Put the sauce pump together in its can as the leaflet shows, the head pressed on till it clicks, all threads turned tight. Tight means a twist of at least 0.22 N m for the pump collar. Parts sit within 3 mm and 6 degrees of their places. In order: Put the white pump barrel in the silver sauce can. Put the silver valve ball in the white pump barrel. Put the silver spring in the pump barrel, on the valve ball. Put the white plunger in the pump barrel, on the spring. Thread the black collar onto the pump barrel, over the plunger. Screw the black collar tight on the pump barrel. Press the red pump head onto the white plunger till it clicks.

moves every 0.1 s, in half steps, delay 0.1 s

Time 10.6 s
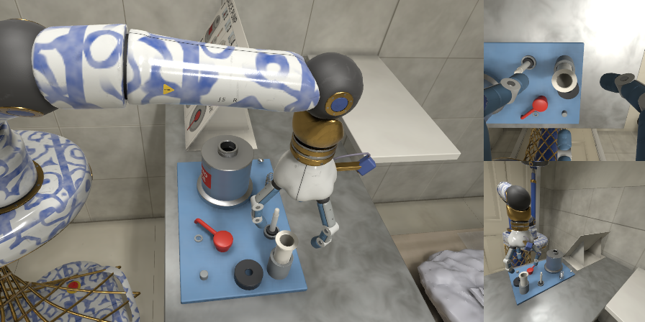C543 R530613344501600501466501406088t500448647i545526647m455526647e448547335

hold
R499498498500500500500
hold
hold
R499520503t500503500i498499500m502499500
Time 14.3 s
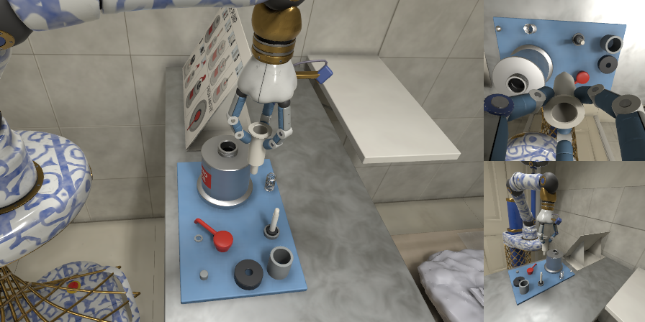C543 R514594372499600498471498404026t500479646i518510646m482510646e438532345

R454494587
R463508569
R477520545
R490524520
R496516506
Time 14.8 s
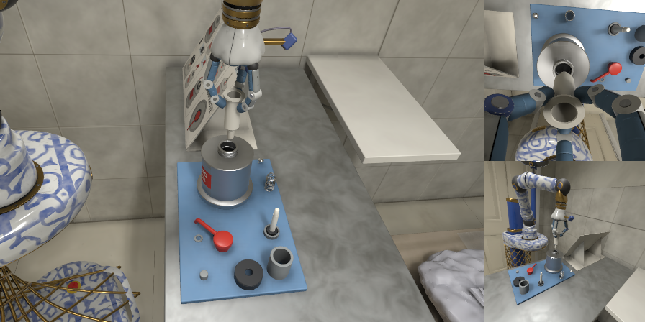C543 R502593395499600498472498404026t500479646i518510646m482510646e434527352

hold
hold
R500514496
R500530491503500501500
R500536491
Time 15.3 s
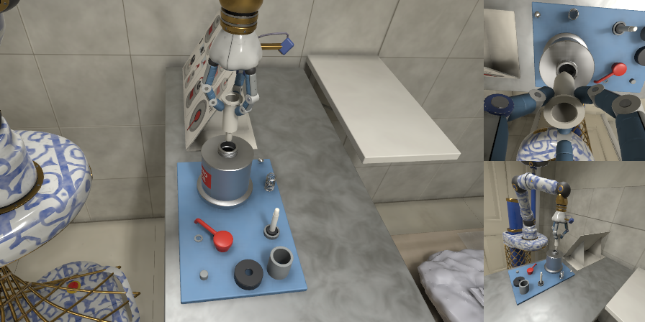C543 R501596395498600498472498404026t500479646i518510646m482510646e434528351

R499536494
R499538498
R500542500
R500546500
R500550500
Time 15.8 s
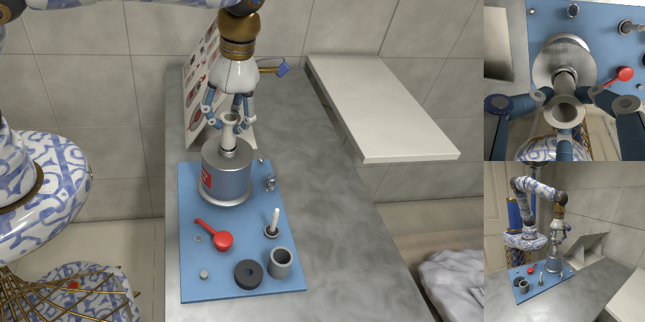C543 R501605394498600500472499404026t500479646i518510646m482510646e436530349

R500550500
R502542499
R500526500
hold
hold
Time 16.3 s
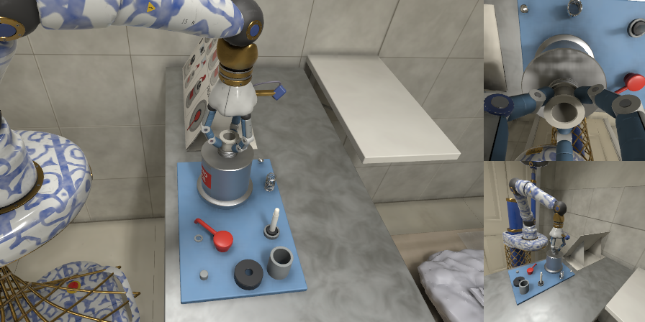C543 R501618394498600500472499404026t500479646i518510646m482510646e439532348

hold
Rt500508497i490495496m510495496
Rt500503499i497498499m503498499
Rt500499500i501500500m499500500
Rt500499500i501501500m499501500
Rt500498500i501501500m499501500
Rt500498500i502501500m498501500
Rt500495500i505503500m495503500
